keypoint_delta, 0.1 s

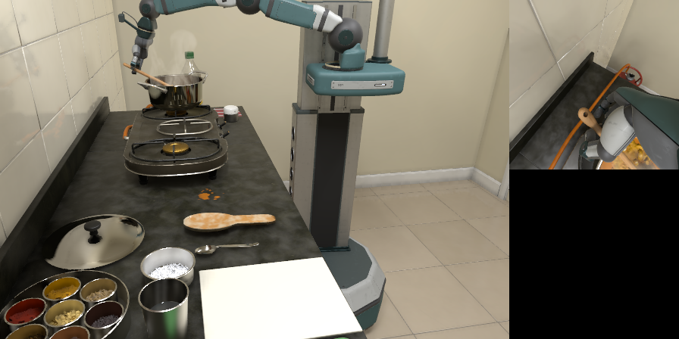R -448 286 1496, -21 80 -56, -21 52 83, 16, tips 16 25 106, 18 68 108, 6 44 66. Base. Camera 1343, 0 41 91, 100 0 0

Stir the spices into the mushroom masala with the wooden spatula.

R500500500501498496499502504t500499500i499502500m500500506 B500500500
